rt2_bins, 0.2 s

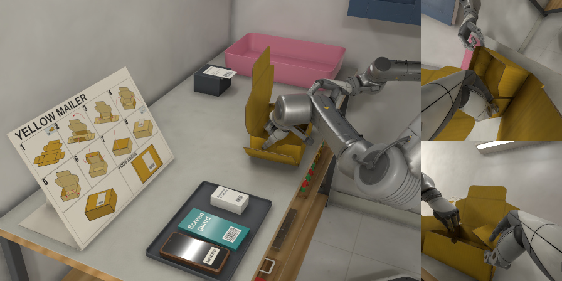R 529 -171 865, 33 64 -69, 82 17 55, 11, tips 15 31 132, 17 69 133, 7 47 77, -11 43 69. L 589 53 832, 50 2 -86, -5 100 0, 0, tips 17 -42 134, 18 -54 135, 7 -49 68, -11 -47 60. Base. Camera 210 1111 1512, 40 -75 -52, -88 -48 2

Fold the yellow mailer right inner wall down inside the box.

0 129 133 127 120 132 152 255 130 129 129 128 127 129 128 128 126 128 128 127 128 128 128 128 128 128 255 128 129 129 128 128 128 128 128 128 128 128 128 128 128 128
